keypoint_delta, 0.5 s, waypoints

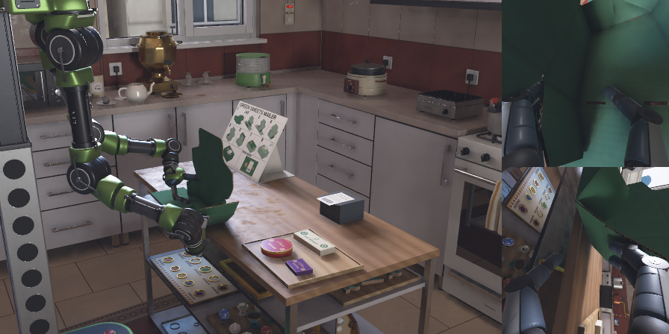R -159 805 1725, 14 23 96, 8 -97 22, 69, tips 0 -44 145, 12 42 146, -12 43 146. L -223 798 2063, 70 43 -57, -71 49 -50, 61, tips 0 36 145, 12 -45 147, -12 -39 147. Base. Camera 1631, 0 32 95, 100 0 0

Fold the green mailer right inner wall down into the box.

R471467518498528482537529495t500500500i500503500m500500500 L499504498496505500503499504t500505501i500506500m500500500 B500500500
